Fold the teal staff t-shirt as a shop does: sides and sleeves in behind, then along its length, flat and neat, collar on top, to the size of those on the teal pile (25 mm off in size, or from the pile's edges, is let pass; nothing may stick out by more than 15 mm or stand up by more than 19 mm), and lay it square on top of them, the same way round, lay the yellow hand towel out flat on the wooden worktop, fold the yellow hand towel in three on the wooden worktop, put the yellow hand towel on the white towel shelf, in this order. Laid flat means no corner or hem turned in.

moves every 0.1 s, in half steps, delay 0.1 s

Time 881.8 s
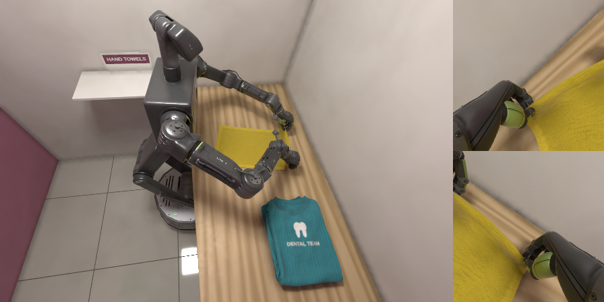C555 R603740401507600506599492508000t517547620i522560625m504556624r487552622l473554610e533674334 L607741461509599494401510510000t518456622i524440625m505442625r487446621l472444609e517696514

R474480501499500496500e495492486 L476480500499502496500
R471480500502502496500e495492486 L474482498499502496500
R471482500502502496500 L473482499499500496500
R470486499499500496500 L471484500499500496500
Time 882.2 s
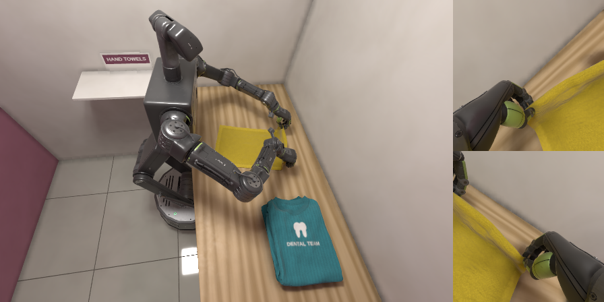C555 R598735401511599506599488507000t517547620i522560625m504556624r487552622l473554610e532672330 L602737461513599493401513510000t518456622i524440625m505442625r487446621l472444609e514697518

R468488500499500496500 L471486500499502496500
R468492500 L471492500499502496500
R468496500499500496500 L471496500499502496500
R470498501501502494500 L471496500499502496500
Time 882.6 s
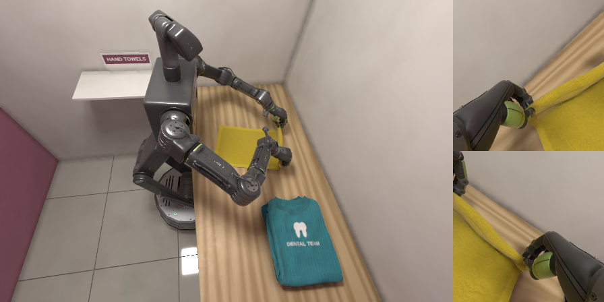C555 R591734401515599506599485507000t517547620i522560625m504556624r487552622l473554610e530673327 L596735461516598493402517511000t518456622i524440625m505442625r487446621l472444609e509698522

R468498500501502494500 L470498499499502496500
R468498500e494504492 L471500500499500496500e484500516
R467500501501500497500e495502493 L471502500499500496500
R470502501499500496500i498475489 L471500500499502496500
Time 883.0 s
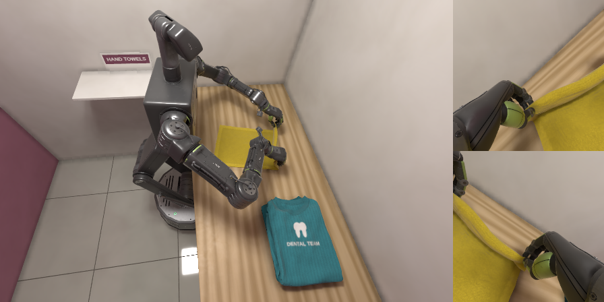C555 R585734401518598506598482506000t517547620i522560625m504556624r487552622l473554610e528675325 L590735461520598492403521512000t518455622i524440625m505442625r487446621l472444609e505698525

R473502499499500496500 L474502498
R477502499501500497500t504530482i498475489r500499500 L480502499499502498500
R483502500t505530481m501489495l500499500 L484500499501500497500
R490500500501500497500i499474489 L490500500
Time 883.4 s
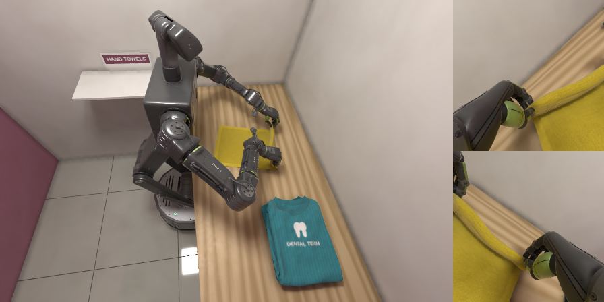C555 R580735401520598506598479505000t517547621i522560626m503555625r487551622l473553610e526676324 L586736461522597492404523513000t518455622i524440625m505442625r487446621l472444609e502699527

Ri498474488m501488494 L494498499
Rt504531480r500499500 L497498499
Ri497474488m502489495l500499500
hold
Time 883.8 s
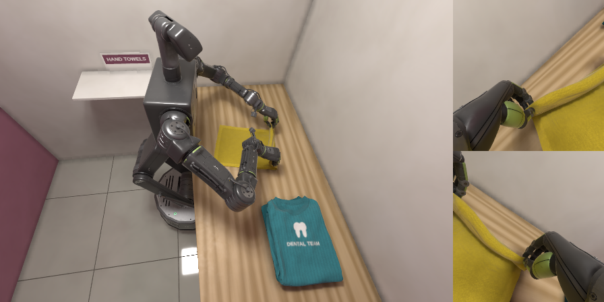C555 R580735401521598506597478505000t516547621i521559626m504554624r487550622l473553610e526677324 L585736461522597492403523513000t518455622i524440625m505442625r487446621l472444609e501699527

hold
hold
R493500500 L494498499499500498500
R488500501 L490500500
R483502500501502497500 L486502500499502498500
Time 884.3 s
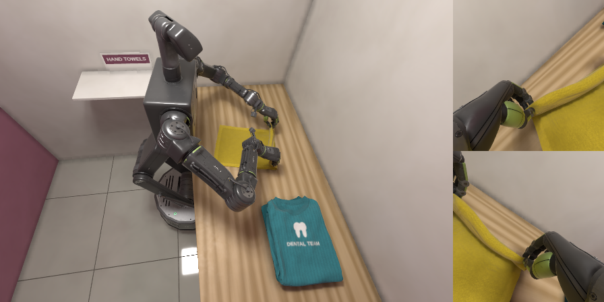C555 R579735401521598506598478505000t517547621i521559626m505554625r487550622l473552610e526677324 L585736461523597492404523513000t518455622i524440625m505442625r487446621l472444609e501700528

R481504501 L483504500501502497500
R477506501501500497500 L478506500499502496500
R476508500499500496500 L476508500499502496500
R473510499499502496500e496510501 L477510499499502496500
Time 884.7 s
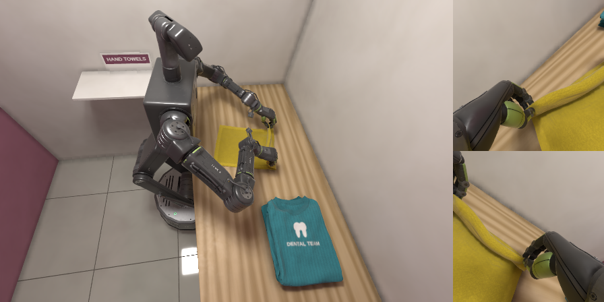C555 R575736401523597506597476504000t517547621i521559626m505554625r487550622l473552610e524680323 L581738461524597491404526514000t518455622i524440625m505442625r487446621l472444609e497701529

R476510500501502497500e496508501 L477512499499502496500
R477512501501500497500e493512500 L477512499499502496500
R477514501502500496500e493514500 L480512499499500496500
R478514500501502494500 L480514499499500496500
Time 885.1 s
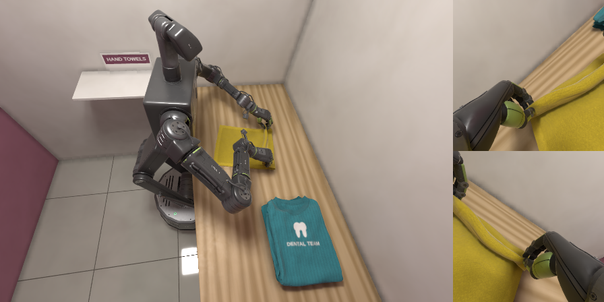C555 R570740402527596507596473504000t517547621i521559626m505554625r487550622l473552610e523682323 L576741461528595490406529515000t518455622i524440625m505442625r487446621l472444609e492702531

R480514499 L480516499
R480516499501500497500 L483516500499502498500
R482518498 L484518499501502497500i496523490
R484518499499500498500 L486516500501500497500
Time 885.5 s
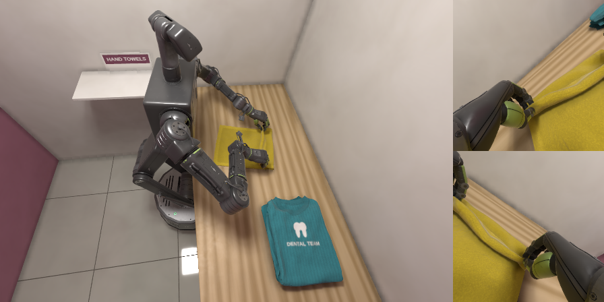C555 R567743402529596507596471503000t517547621i521559626m505554625r487550622l473552610e521686323 L573744461530595490406531515000t518455622i524440625m505442625r487446621l472444609e488704531

R488514501 L487514499499500498500
R490510500501500497500 L492510498499500498500
R494506499 L493508500t503466479r500501500
R496504498
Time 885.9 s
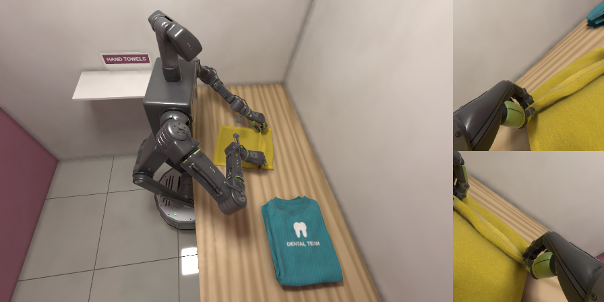C555 R565746402530595506595470503000t517547621i521559626m505554625r487550622l473552610e520688324 L571748461531595489407532515000t518456622i525441625m505441625r487446621l472444609e486705531

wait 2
Ll500501500
Rt504531481 Lt503467479
Rt502518490i499484493m500497497r500506501l498506501 Lt501479489i496514494m499506497r500494501l499495501
Rt499492501i500502498m499511500r500515501l498516501 Lt498506500i497498499m499493500r500487501l499486501
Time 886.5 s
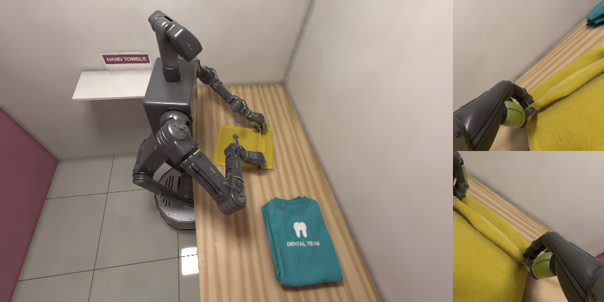C555 R564747402530595506595469503000t517547621i521559626m505554625r487550622l473552610e520688324 L571748461531595489407532515000t518455622i525440625m505441625r487447621l472445609e486705531

Rt498472504i499515500m499521501r500526501l498522500 Lt497525503i498485500m499485500r500483500l500481501
Rt498468504i499517500m500520501r500520500l501517499 Lt497529502i498483500m500483500r500482499
Rt499472502i499516500m500515500r500511498 Lt498526502i498484500m500487500l501490499
Rt500489500i500506500m500505500r500504498l502507499 Lt499510500i499494500m500495500r500493500l501494499
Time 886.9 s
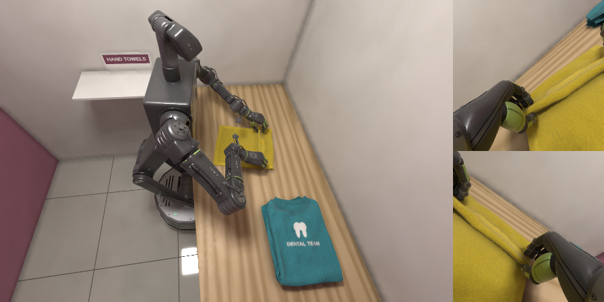C555 R564747402530595506595469503037t515522625i521574626m504574626r487574623l471573610e520688324 L571748461531595489407532515037t515478624i522426625m504426625r487427621l472426610e486705531

Rt500498500 Li500499500
Rt500502500i500499500 Lt500498500
Rl500501500 Li500501500
hold
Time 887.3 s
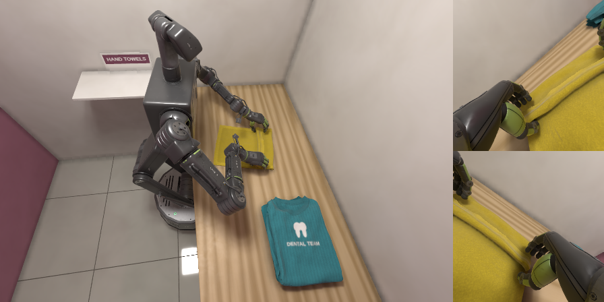C555 R564747402530595506595469503045t515517624i521576625m504577626r487577621l473579609e520688324 L571748461531595489407532515044t515483624i521423625m504423625r487423622l473422609e486705531

R497498499 L497498499
R496498501499500503500 L494500499501500502500
R493498500499500506500 L494500499501500504500
R493498500500500507500 L493498500502500506500
R491498501500500507500 L491498501503500508500
R491498501498500508500 L490498500502500511500
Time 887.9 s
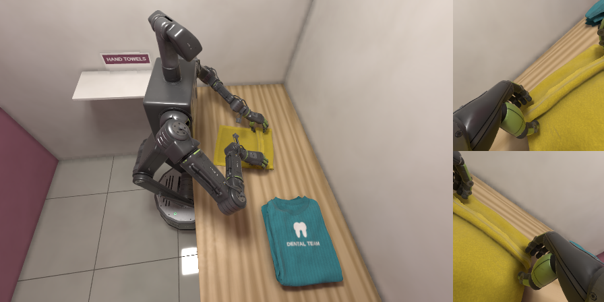C555 R563747402526596506596474503045t515517624i521576625m504577626r487577621l473579609e520688324 L570748461527596490405529515044t515483624i521423625m504423625r487423622l473422609e487704531

R490498500500500510500 L490498500502500511500
R490498500500500510500 L490498500501498509500
R490498500500500510500 L490498500501498509500
R489498502500500510500e508488502 L490498500501498509500
